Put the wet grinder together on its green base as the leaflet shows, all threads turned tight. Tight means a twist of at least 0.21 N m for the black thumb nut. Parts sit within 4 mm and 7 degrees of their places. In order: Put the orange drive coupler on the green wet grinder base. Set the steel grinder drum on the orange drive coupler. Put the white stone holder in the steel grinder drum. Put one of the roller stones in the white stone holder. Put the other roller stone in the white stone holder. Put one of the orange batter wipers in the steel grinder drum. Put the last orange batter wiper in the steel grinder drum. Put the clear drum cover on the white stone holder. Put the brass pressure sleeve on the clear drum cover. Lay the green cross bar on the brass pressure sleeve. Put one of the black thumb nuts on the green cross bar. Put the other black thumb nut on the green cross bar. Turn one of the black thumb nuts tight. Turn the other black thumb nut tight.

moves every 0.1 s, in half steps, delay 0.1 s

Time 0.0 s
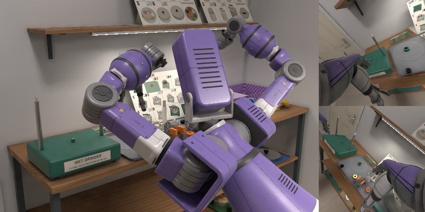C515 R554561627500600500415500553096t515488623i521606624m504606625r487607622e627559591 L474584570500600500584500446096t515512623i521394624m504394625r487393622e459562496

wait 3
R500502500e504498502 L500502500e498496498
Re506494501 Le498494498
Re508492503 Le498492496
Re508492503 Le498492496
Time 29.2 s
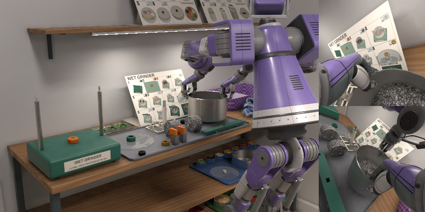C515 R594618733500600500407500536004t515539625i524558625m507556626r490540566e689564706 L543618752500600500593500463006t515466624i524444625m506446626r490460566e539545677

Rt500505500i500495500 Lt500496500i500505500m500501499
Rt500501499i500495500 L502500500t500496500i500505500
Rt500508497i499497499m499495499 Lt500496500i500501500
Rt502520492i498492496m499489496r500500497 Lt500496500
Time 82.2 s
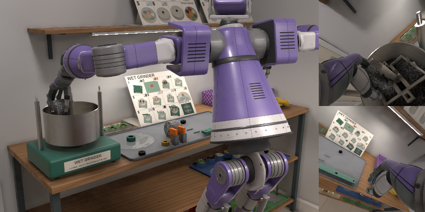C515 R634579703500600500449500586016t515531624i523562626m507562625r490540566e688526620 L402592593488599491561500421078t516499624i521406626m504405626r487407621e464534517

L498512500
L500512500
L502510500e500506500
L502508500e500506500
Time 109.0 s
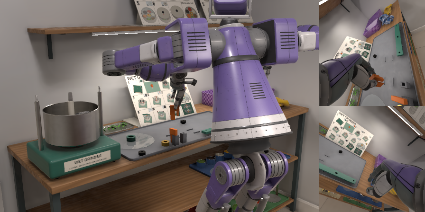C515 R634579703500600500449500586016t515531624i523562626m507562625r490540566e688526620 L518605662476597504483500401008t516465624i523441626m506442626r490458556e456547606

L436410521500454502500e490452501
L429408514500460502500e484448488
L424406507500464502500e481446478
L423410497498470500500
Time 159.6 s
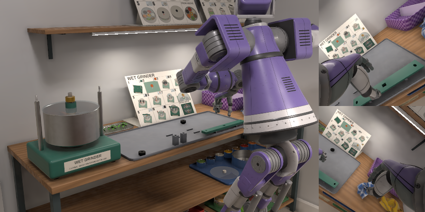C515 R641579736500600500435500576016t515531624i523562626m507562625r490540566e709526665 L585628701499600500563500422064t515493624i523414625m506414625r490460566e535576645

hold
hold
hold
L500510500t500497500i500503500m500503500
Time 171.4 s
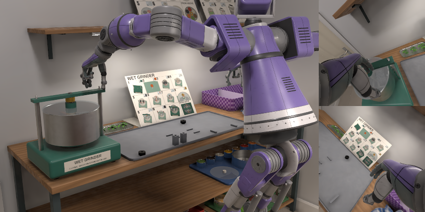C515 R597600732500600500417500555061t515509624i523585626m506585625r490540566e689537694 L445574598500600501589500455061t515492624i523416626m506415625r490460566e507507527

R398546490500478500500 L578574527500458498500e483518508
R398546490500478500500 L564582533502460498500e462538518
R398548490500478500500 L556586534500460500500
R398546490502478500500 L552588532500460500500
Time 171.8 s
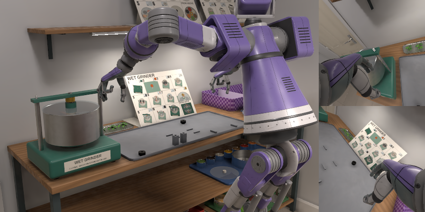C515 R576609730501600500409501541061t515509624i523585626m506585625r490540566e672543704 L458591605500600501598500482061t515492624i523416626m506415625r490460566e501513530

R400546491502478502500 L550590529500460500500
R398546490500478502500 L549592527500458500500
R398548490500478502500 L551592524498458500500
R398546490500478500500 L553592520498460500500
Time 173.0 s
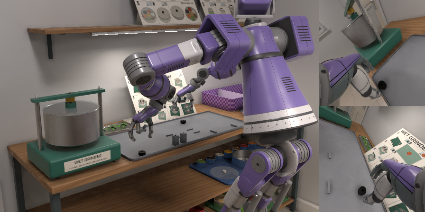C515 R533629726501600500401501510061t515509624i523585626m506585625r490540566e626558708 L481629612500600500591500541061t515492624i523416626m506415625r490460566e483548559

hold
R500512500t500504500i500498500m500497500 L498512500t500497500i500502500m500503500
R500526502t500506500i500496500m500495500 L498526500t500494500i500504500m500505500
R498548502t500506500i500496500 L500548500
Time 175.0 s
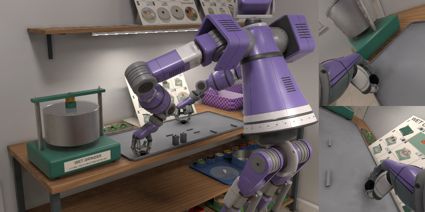C515 R533645726500600500401500510025t514525624i524565625m506565625r490540565e621567703 L481645612500600500591500541025t515476625i524436626m506436626r490460565e484556563

R510448499500498502500t502517496i499492498m500495498r500500497e527464523 L495440507500504500500t502484496i499509497m500506497
R524428497500494500500i499491498m500494498r500500497 L494416515500508500500t502484496i499510497r500500497
R540416495500490500500t503517496i498489497m500493497r500500497 L491402523500514500500r500500497
R550408494500486500500t503518495i498488496m500492497 L485394530500518500500t502482495i498511496m499507497
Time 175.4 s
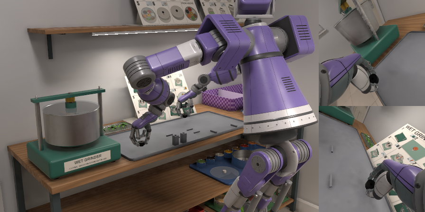C515 R539630725500600501400500505024t514526624i524565626m506566625r490540561e629559708 L480628615500600500594500534024t515475624i525436626m507436625r490459561e483549560

R557408491498484500500t503520494i498488496m500491497r500500497 L484392534500518500500t503480494i497512496m499508496r500500497
R559412489498484500500t503522494i498487496 L482394538500520500500t503478493i497513495m499509496
R563414491498482500500r500501497 L482396540498520500500i498513496r500499497
R565414490498482498500e567452504 L481398540498520500500m500508497
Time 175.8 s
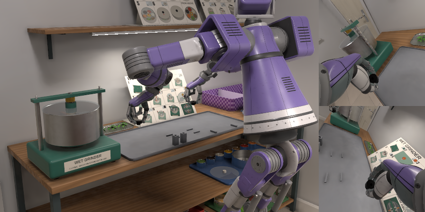C515 R551612723499600501400499494024t514526624i524565626m506565625r490541558e644550711 L476606623500600500598500521023t515475624i524436626m506436624r490459558e482541557

R565414490498482498500t504522493r500501498e564452501 L481398540500520500500r500499498
R565416490500482498500e562458495 L479398541500522500500t502482495i498512496m500507498r500499499
R563422491500482500500e559466491 L479394543500522500500t502485496i498511497m500505498r500499499
R558430493498484500500r500502499 L481394544500522500500r500499499
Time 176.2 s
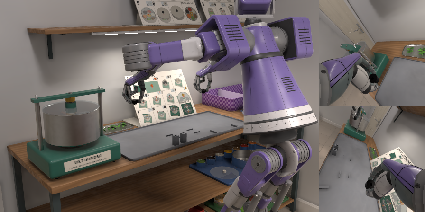C515 R563597722500600501401500483024t515526624i524565626m506565625r490542556e658542710 L472587630500600500600500507023t515475624i525436626m506436625r490458556e481536558

R542452495498488498500 L483406542500520500500t502484496m500506498
R526466497498492498500 L482414538500518500500
R510486497 L485438526500512500500
R504494500 L490458519500508500500
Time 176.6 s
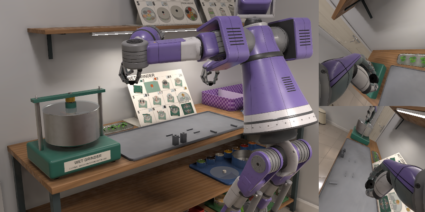C515 R569590721500600500403500477024t515527624i524565626m506565625r490543556e663539709 L469569638500600500600500494024t515475624i525436626m506436625r490457556e480535563

L497482508500504500500
hold
hold
L500500500
hold
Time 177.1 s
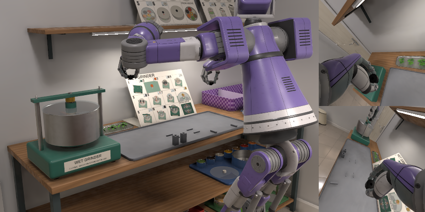C515 R569590721500600500403500477024t515527624i524565626m506565625r490543556e663539709 L468567639500600500600500493024t515475624i525436626m506436625r490457556e479535564

B500502501
B500505502
Li497512496 B501509504
B501513506
Rt504521494i498486496 B502516509
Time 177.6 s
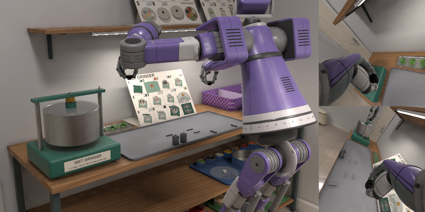C515 R564590719500600500403500476024t515526624i524565626m506565625r490543556e659539708 L464567635500600500600500495024t515475624i524436626m506436625r490457556e477535562

B502519510
B502522512
B502526513
B503529515
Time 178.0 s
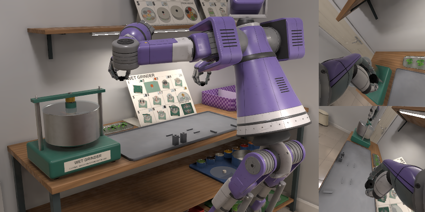C515 R552590713500600500404500473024t516526624i525565626m506565625r490543556e647539706 L455567626500600500600500498024t515475624i523436626m506436625r490457556e470535554

B503531516
B503534518
B503536518
B503538519
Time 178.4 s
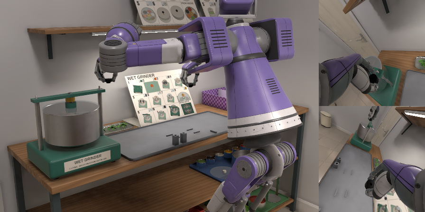C515 R536590705500600500405500468024t516526624i525565626m506565625r490543556e630539702 L443567614500600500600500502024t515475624i523436626m506436625r490457556e460535541

B503538520
B503540521
B504541521
Ri497485495 B504542521
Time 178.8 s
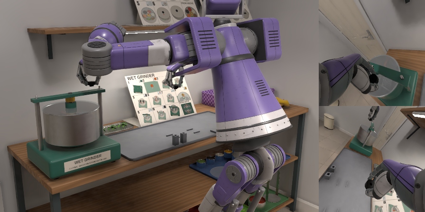C515 R513590692500600500407500462024t516526624i525565626m506565625r490543556e610539696 L426567595500600500600500509024t515475624i523436626m506436625r490457556e450535525

B504542522
B503541521
B503540521
R502500502500500502500 B503541521
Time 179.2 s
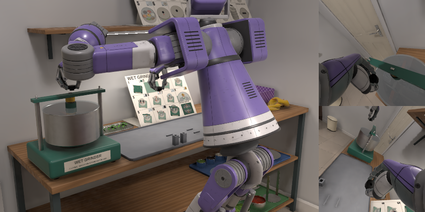C515 R495590680500600500410500457024t516526624i524565626m506565625r490543556e589539688 L414567579500600500599500514024t515475624i523436626m506436625r490457556e440535508

B503539520
B503538519
B503536519
B503534518
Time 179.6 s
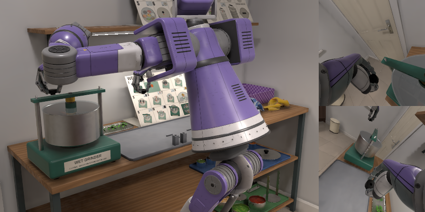C515 R477590666500600500412500452024t516526624i524565626m506565625r490543556e570539680 L401567561500600500598500520024t515475624i523436626m506436625r490457556e431535492

B503532517
B503529515
B503526513
B502523511
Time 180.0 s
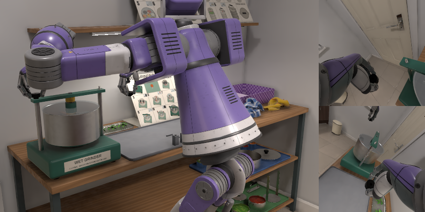C515 R463590655500600500414500448024t516526624i524565626m506565625r490543556e556539673 L392567546500600500597500524024t515475624i523436626m506436625r490457556e425535479

B502520510
B501516509
B501513507
B501509505
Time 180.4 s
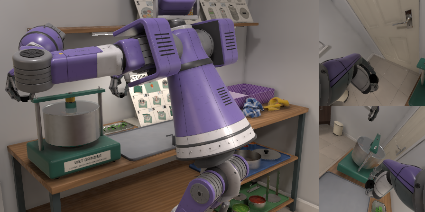C515 R455590648500600500416500446024t516526624i524565626m506565625r490543556e548539668 L387567538500600500596500527024t515475624i523436626m506436625r490457556e422535471

B501505503
hold
hold
hold
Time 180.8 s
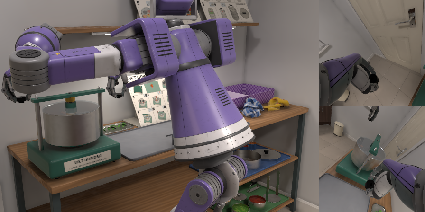C515 R454590647500600500416500446024t516526624i524565626m506565625r490543556e546539667 L386567536500600500596500527024t515475624i523436626m506436625r490457556e422535470

hold
hold
R497486492500498500500 L500498514500498500500
R494472487500494500500t502521494m500493497 L498494532500494500500
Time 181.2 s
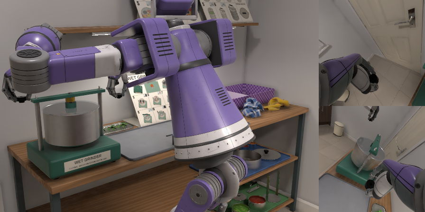C515 R454589647500600500416500445024t516526624i524565626m506565625r490543556e546539667 L387567537500600500596500528024t515475624i523436626m506436625r490457556e421535471

R492456479500486500500 L498492549500486500500e465504560
R489452473500480500500 L496492557500480500500e463474567
R484446468500474500500 L497490561500474500500e464448575
R482440462500468500500 L496486567500468500500t503482495i498514495e467428584
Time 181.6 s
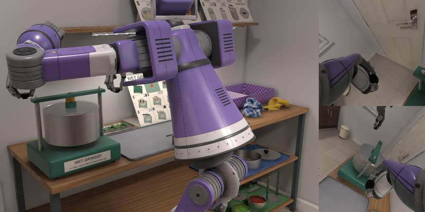C515 R451579642499600500424500435024t515526624i524565626m507565625r490543556e541536668 L386565548500600500592500540024t515475624i523436626m506436625r490457556e414531484

R477440456500464498500 L496488569500464500500t503479495i498515495m500507498e475424594
R473438455500460498500 L494484573500460500500t503478494m500507497e481424601
R470444453500460498500 L494484571500460500500e490436604
R468452453500460500500 L496488569498460500500e498446601
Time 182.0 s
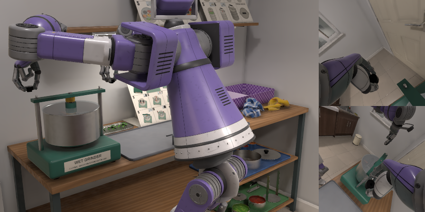C515 R446567631500600500447500415024t515526624i524565626m507565625r490543556e529532666 L385562564501600500575500566023t515475624i524437626m506437625r490457556e410517504

R464452452500460500500 L496484569500462502500e505450598
R463466456500464498500 L497490565500464500500e509468592
R463474460500468500500 L496490557500468500500e513474579
R468484469500476500500 L499492542500476500500e511484563
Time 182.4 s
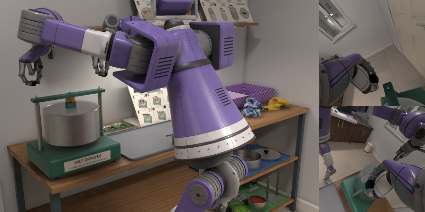C515 R438560623500600500470501405024t515526624i524565626m507565625r490543556e513528661 L384560576501600499557500582023t515475624i524437626m506437625r490457556e411509523

R480494480500486500500 L499494526502486502500e508488537
R491502491500494500500
hold
Rt504521494i497484494 L500500498500500500500
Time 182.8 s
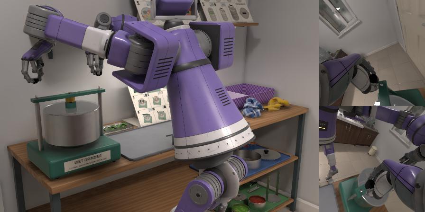C515 R436559621500600500474501404024t515526624i524565626m507565625r490543556e509528659 L384560579500600500554500584023t515475624i524437626m506437625r490457556e412508527

L500500500
hold
Li497516494m500506498
hold
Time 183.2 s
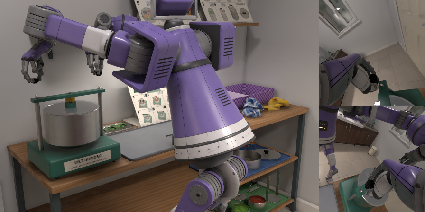C515 R436559621500600500474501404024t516526625i523564625m507565625r490543556e509528659 L384560579500600500554500584023t515475624i524437626m506437625r490457556e412508527

R500508500 L500508500
R500522500 L500524500e502494504
R500540500 L500540500e503494506
R500552500 L500550500e503494508
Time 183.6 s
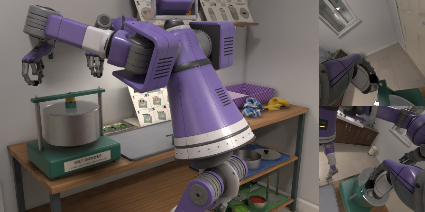C515 R436565621500600500473501404024t516526625i523564625m507565625r490543556e509530659 L384565579500600500554500584023t515475624i523437626m506437625r490457556e413507528

R500552500 L500550498e500502504
R500536500 L500534500
R500522500 L502522500
R502522500 L502522500
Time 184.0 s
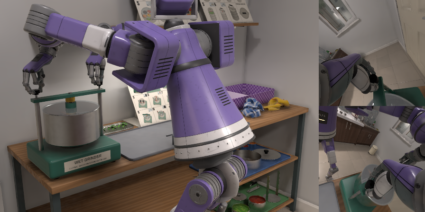C515 R436571621500600500473500404024t515525625i523564625m507564624r490543556e510533659 L384572579500600500554500584023t516475624i523437626m506437625r490457556e412508529

R502520500 L500516500
Ri498486495m499494499
R502516502 Lt501479494
hold
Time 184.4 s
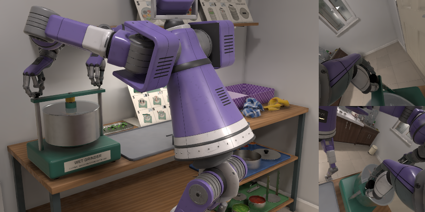C515 R436572621500600500473500404024t515525624i523563624m506564625r490543556e510534659 L384573579500600500554500584023t516475624i523437625m506437625r490457556e412509529

hold
R502514502
R500514504
R500512502
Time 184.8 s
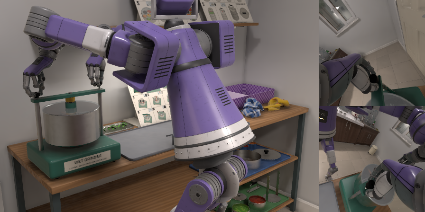C515 R436572621500600500473500404024t515525624i523563624m505564625r490543556e510534659 L384573579500600500554500584023t516475624i523437625m506437625r490457556e412509529

R500512500 Lt500478494
hold
R502512500
R504512500 L502502500
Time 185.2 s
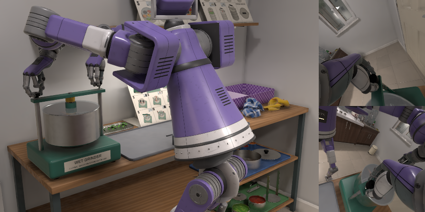C515 R436572621500600500473500404024t515525624i523563624m505564625r490543556e510534659 L384573579500600500553500585023t516475624i523437625m506437625r490457556e412509529

R506512499
hold
R504514502
R504514504
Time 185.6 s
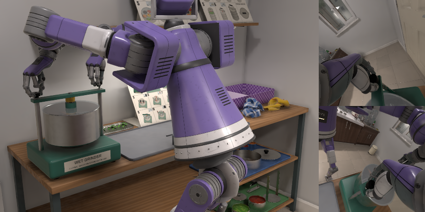C515 R436572621500600500473500404024t514525624i523563624m505564625r490543556e510534659 L384573579500600500553500585023t516475624i523437625m506437625r490457556e412509529

hold
R502514504
R500514504
hold
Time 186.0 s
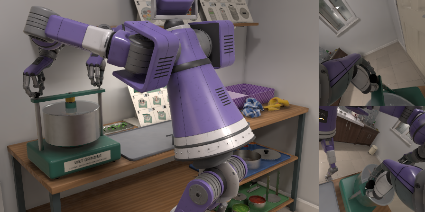C515 R436572621500600500473500404024t515525624i523563624m505564625r490543556e510534659 L384573579500600500553500585023t516475624i523437625m506437625r490457556e412509529

R500512502
R500514502 Lt499479494m500505498
R502516502
R504516502
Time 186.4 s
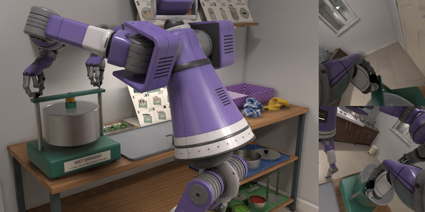C515 R436572621500600500473500404024t515525624i523563624m505564625r490543556e510534659 L384573579500600500553500585023t515475624i523437625m506437625r490457556e412509529

hold
hold
R500514502
R498512504
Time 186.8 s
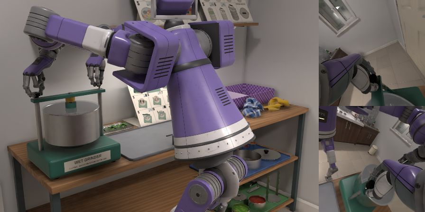C515 R436572621500600500473500404024t515525624i523563624m505564625r490543556e510534659 L384573579500600500553500585023t515475624i523437625m506437625r490457556e412509529

R498512502
R500512500
R502512498
R504512496
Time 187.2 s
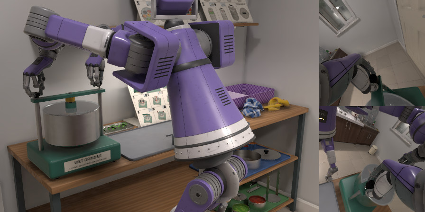C515 R436572621500600500473500404024t515525625i523563624m505564625r490543556e510534659 L384573579500600500553500585023t515475624i523437625m506437625r490457556e412509529

R506512497
R506512499i498488496m500494497
R506512501
R504502504 L502502500
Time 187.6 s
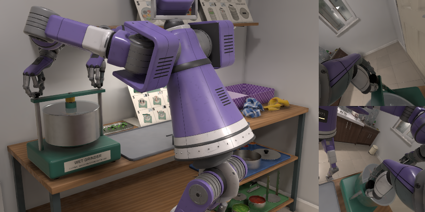C515 R437573621500600500473501404024t516525625i523563625m505564625r490543556e510535659 L384573579500600500553500585023t515475624i523437625m506437625r490457556e412509529

R502498504
R500500504
R498500504
R496500504
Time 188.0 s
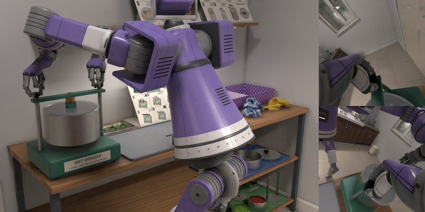C515 R437573621500600500474500404024t516526625i523564625m505565625r490543556e511535659 L384573579500600500553500585023t514475624i523437625m506437625r490457556e412509529

R494500505500500500500
R494500503t501521494i498485495
R496500500
R500502500
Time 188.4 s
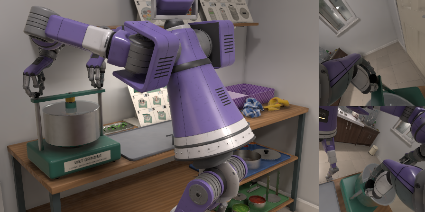C515 R437573621500600500474500403024t517526625i524564625m505564624r490543556e510535659 L384573579500600500553500585023t514475624i523437625m506436625r490457556e412509529

R500502500
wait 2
Rt499516496i498488497m501496499 Lt501489498i499508498m500503499
R498502502500502500500t498513497i499490498m501498500 L504502502500502498500t499500500i500501500m500501500
R498502502500504500500t498511497i499492498m501499500 L504502502500506498500t500499500i500501500m500501500
R498502502500510500500t498509498i499493498m501500500 L502502502500510498500t500499500i500501500m500501500
